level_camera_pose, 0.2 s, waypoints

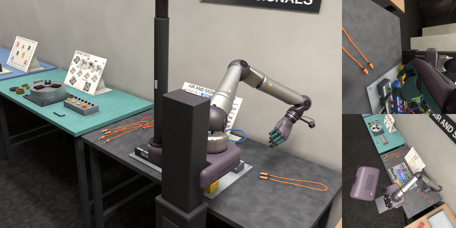R 488 749 1395, -57 78 26, -29 11 -95, 13, tips 15 27 124, 15 67 125, 6 43 74, -10 40 66, -22 39 59. Base. Camera 1726, 1 40 92, 100 -2 0
R622687599443578526471511405013t500500500i500500500m500500500r500500500l500500500 B500500500

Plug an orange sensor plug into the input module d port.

R622703596435573520472502404013m499500500
